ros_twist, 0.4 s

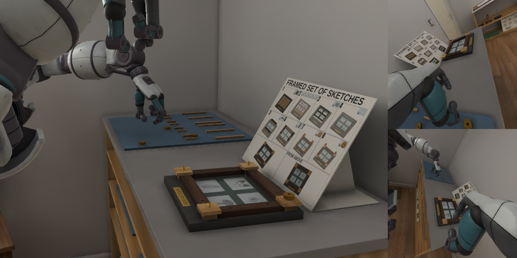R 342 -444 384, 0 0 -100, 71 71 0, 16, tips 24 32 133, 26 84 135, 8 55 93. L 576 249 99, 2 -2 -100, -43 90 -3, 21, tips 24 -29 133, 25 -87 135, 9 -54 93. Base. Camera 167 -1109 427, 38 89 -24, 92 -39 0

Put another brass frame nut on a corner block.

right_twist: {linear: {x: 0.000, y: 0.000, z: 0.000}, angular: {x: 0.00, y: 0.00, z: 0.00}}
right_gripper: {position: 0.016}
right_thumb: {thumb_x: 0.000, thumb_y: 0.000, thumb_z: 0.000}
right_index: {index_x: 0.000, index_y: 0.000, index_z: 0.000}
right_middle: {middle_x: 0.000, middle_y: 0.000, middle_z: 0.000}
left_twist: {linear: {x: -0.028, y: 0.114, z: -0.103}, angular: {x: 0.00, y: 0.01, z: 0.17}}
left_gripper: {position: 0.021}
left_thumb: {thumb_x: 0.000, thumb_y: 0.000, thumb_z: 0.000}
left_index: {index_x: 0.000, index_y: 0.000, index_z: 0.000}
left_middle: {middle_x: 0.000, middle_y: 0.000, middle_z: 0.000}
cmd_vel: {linear: {x: 0.000, y: 0.000}, angular: {z: 0.000}}
